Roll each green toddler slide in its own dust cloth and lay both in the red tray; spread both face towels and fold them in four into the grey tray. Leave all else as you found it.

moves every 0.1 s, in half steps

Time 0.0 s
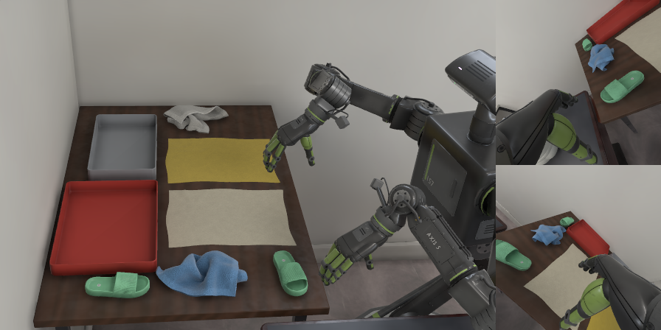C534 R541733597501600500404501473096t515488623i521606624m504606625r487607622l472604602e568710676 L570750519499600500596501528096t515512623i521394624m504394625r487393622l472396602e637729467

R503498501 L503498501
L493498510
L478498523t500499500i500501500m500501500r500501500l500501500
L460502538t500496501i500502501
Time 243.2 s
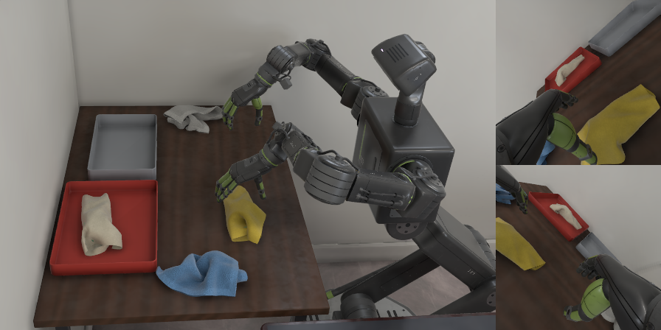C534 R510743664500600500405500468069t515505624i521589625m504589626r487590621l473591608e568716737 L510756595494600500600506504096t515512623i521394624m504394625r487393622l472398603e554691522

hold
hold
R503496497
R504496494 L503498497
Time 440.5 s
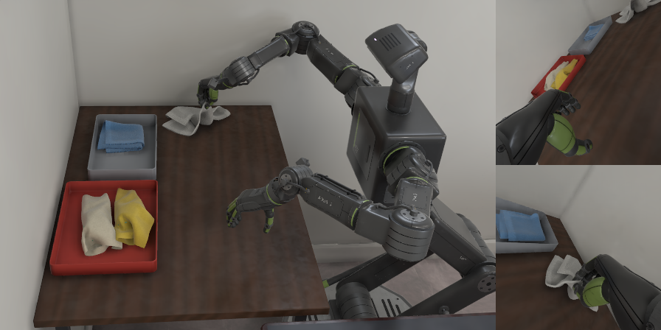C534 R481754711490599510428486568000t515548620i521559625m504556624r488554622l472555609e558704744 L517757565499600505590503457064t515493624i521414625m504414625r487413621l472411609e592705497

R508436474
R509438472498498496500
R509438472498498496500
R508438470497500497500e493466481
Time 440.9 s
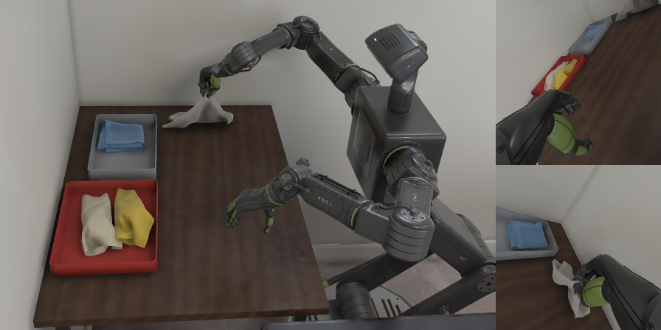C534 R483741705492599508427489567000t515547620i521559625m504556624r488554622l472555609e557699742 L517757565499600505590503457064t515493624i521414625m504414625r487413621l472411609e592705497

R509442467497498497500
R509444467498498496500r500499500
R509446467498498496500
R510448465497498497500
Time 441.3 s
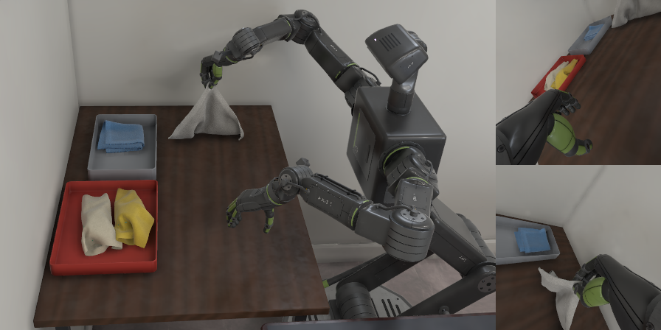C534 R484729698494600506425492566000t516547620i521559625m504556624r488553622l472555609e555692737 L517757565499600505590503457064t515493624i521414625m504414625r487413621l472411609e592705497

R510450460
R511452457499498498500
R511452453499498498500
R510452449497498499500e490464463
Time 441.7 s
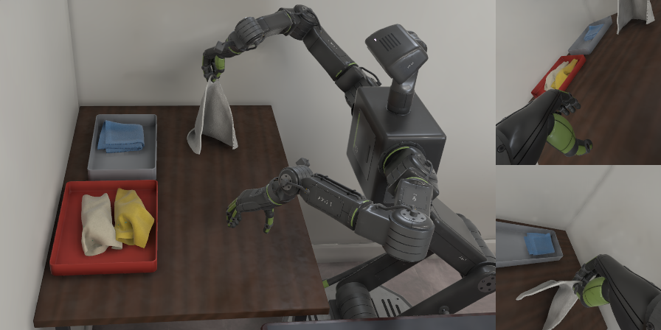C534 R486719688496600504425494565000t516547620i521559625m504556624r488553622l472555609e553686731 L517757565499600505590503457064t515493624i521414625m504414625r487413621l472411609e592705497

R511456447497498497500e496452458
R513456446e501450453
R514460443499498498500e504450452
R512466444499498498500e502458453
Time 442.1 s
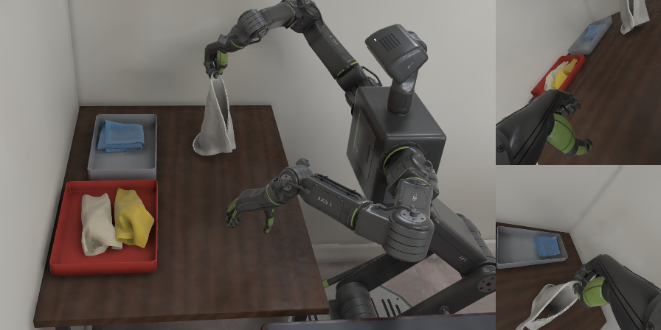C534 R488711678497600503424496565000t516547620i521559625m504556624r488553622l472555609e552675721 L517757565499600505590503457064t515493624i521414625m504414625r487413621l472411609e592705497

R510470445497498499500e495468456
R511480447497498497500e498472457
R510486449e504470456
R510490454e501478458
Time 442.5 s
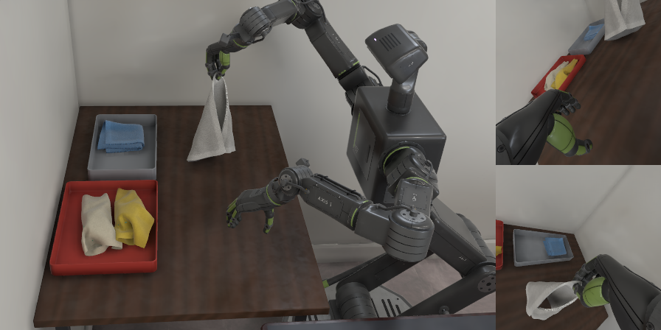C534 R490705664499600501423498564000t516547620i521559625m504556624r488553622l472555609e552668711 L517757565499600505590503457064t515493624i521414625m504414625r487413621l472411609e592705497

R510492454
R510494454
R509494452
R510494454499498498500
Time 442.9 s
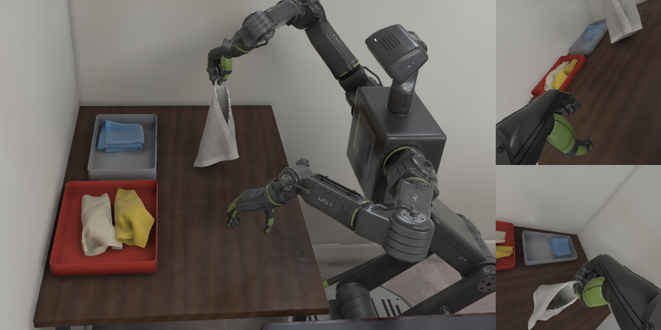C534 R491704653499600501423498564000t516547620i521559625m504556624r488553622l472555609e551666702 L517757565499600505590504457064t515493624i521414625m504414625r487413621l472411609e592705497

R510494454
R508496455
R509496456e505484458
R509496456e512478455
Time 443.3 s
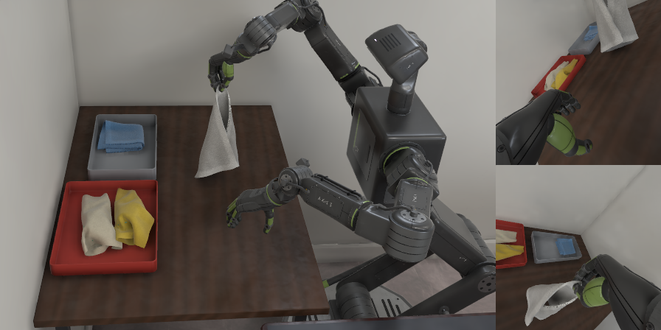C534 R493703642500600501422499563000t516547620i521559625m504556624r488553622l472555609e550664693 L517757565499600505590503457064t515493624i521414625m504414625r487413621l472411609e592705497

R509494456e509486456
R507494457498498501500e500496461
R508496459e496500462
R507498462e496500462
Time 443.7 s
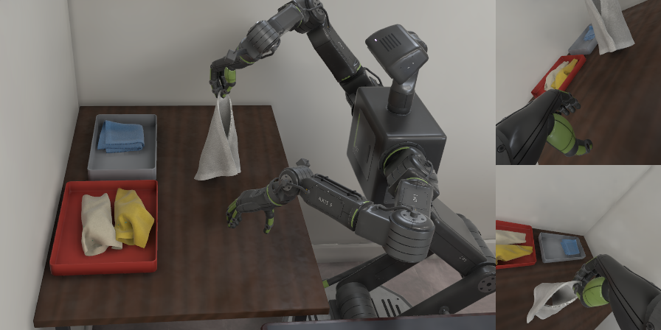C534 R494703633500600500422499562000t516547620i521559625m504556624r488553622l472555609e551662684 L517757565499600505590504457064t515493624i521414625m504414625r487413621l472411609e592705497

R506498469e498500468
R505498478
R504498489499500498500
hold
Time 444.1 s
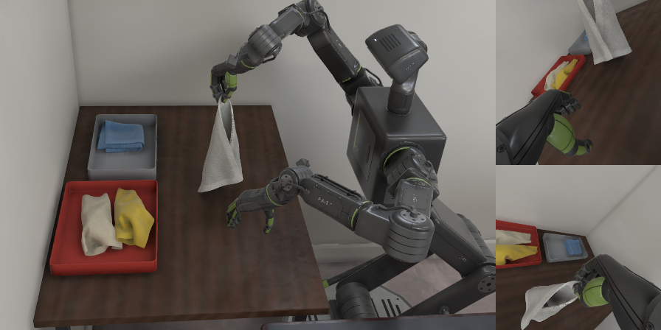C534 R495703626500600500422500562000t516547620i521559625m504556624r488553622l472555609e550662679 L517757565499600505590504457064t515493624i521414625m504414625r487413621l472411609e592705497

hold
hold
hold
hold
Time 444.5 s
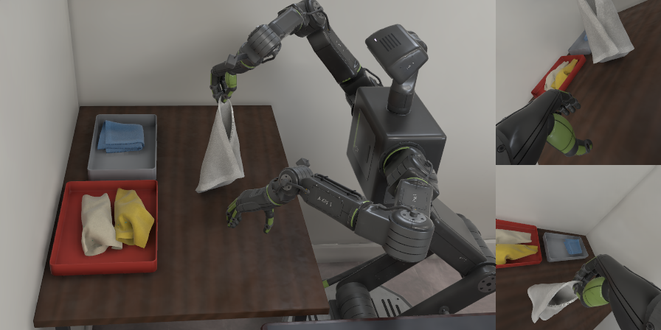C534 R495703627500600500422500562000t516547620i521559625m504556624r488553622l472555609e550662679 L517757565499600505590504457064t515493624i521414625m504414625r487413621l472411609e592705497

hold
hold
hold
R503498505
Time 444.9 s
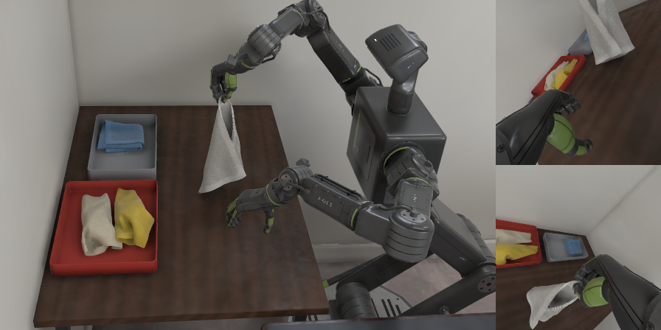C534 R495703627500600500422500562000t516547620i521559625m504556624r488553622l472555609e550662679 L517757565499600505590504457064t515493624i521414625m504414625r487413621l472411609e592705497

hold
hold
hold
hold
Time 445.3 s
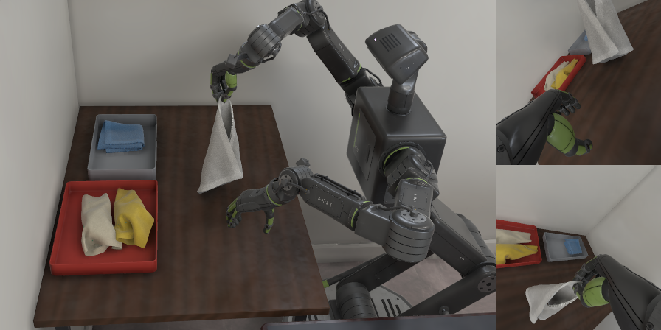C534 R495703627500600500422500562000t516547620i521559625m504556624r488553622l472555609e550662679 L517757565499600505590504457064t515493624i521414625m504414625r487413621l472411609e592705497

hold
hold
hold
hold
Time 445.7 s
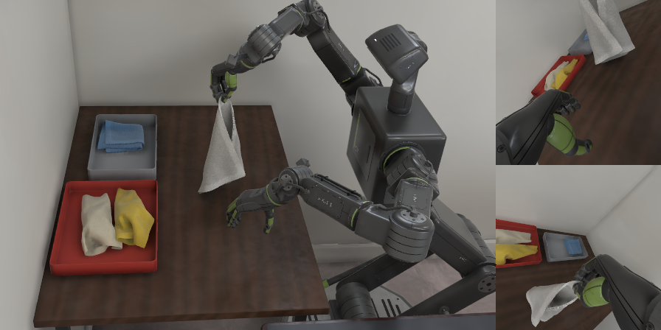C534 R495703627500600500422500562000t516547620i521559625m504556624r488553622l472555609e550662679 L517757565499600505590504457064t515493624i521414625m504414625r487413621l472411609e592705497

hold
hold
hold
hold
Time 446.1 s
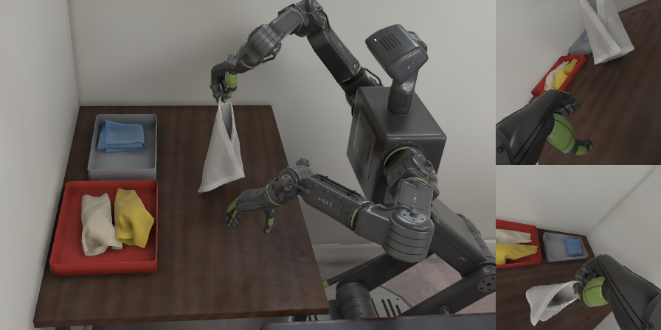C534 R495703627500600500422500562000t516547620i521559625m504556624r488553622l472555609e550662679 L517757565499600505590504457064t515493624i521414625m504414625r487413621l472411609e592705497

hold
hold
hold
R502498504500502500500 L499496503502496499500t500499500
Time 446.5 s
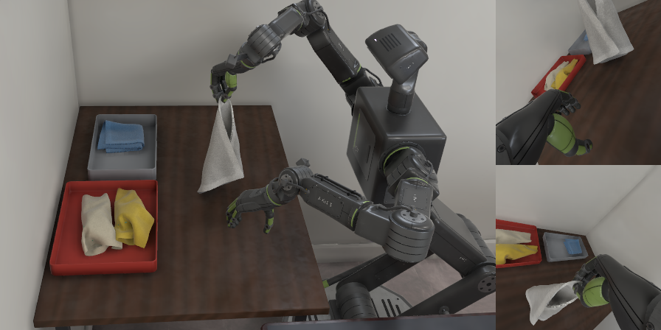C534 R495703627500600500422500562000t516547620i521559625m504556624r488553622l472555609e550662679 L517757565499600505591504458064t515493624i521414625m504414625r487413621l472411609e592705497

R500498504500504500500 L498492505506492499500t500498500i500501500r500501500l500501500
R498498505500508500500 L497490508511486499500m500501500l500499499
R498498505500510500500 L495488509513484499500m501500500r500502500l500502500
R499498507498512501500m501493497 L493488510512482497500t500494500i500504500m500502500l500500499
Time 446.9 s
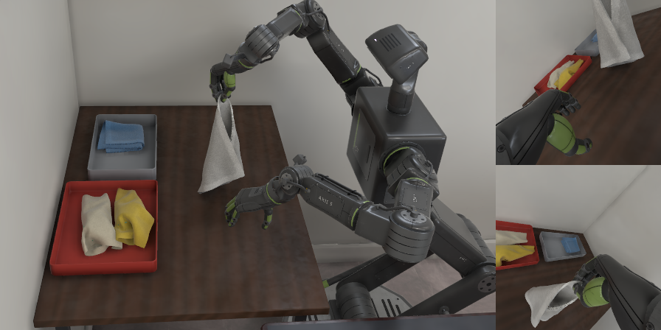C534 R494703627500600500426500567000t516547620i521559625m504556624r488553622l472555609e550662678 L515755567499599513594506468061t515491624i521415625m504414625r487415621l473416611e592705497

R499498507498512501500 L493488510512482497500t500498500i500503500m500503500r500502500l499499499
R497498508500510500500 L494490511513482499500t500494500i500503500m500502500l499498498
R498498505500510500500 L494490511513482499500t500501500m500503500r500502500l499497498
R498498505500510500500 L497490512513482499500t500501500m500502500l500502499
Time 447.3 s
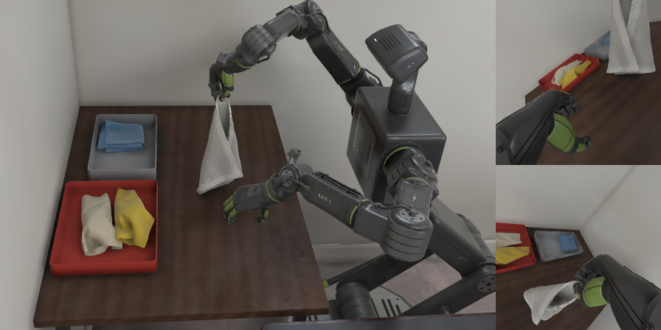C534 R493703628500600500431500572000t516547620i521559625m504556624r488553622l472555609e550663676 L514754569498598522598506480054t515487624i521418625m504417625r487416621l473416610e592705498

R499498507501512502500i499482493 L495490513513482499500t500501500m500500501r500502500l500501499
R499496507501512502500 L495490513513482499500i500501500m500501500l500501500
R499496507500510500500 L495490513514482496500m500501500r500502500l500501500
R497498508500510500500t503523488 L495490513514482496500t500494500i500503500m500502499
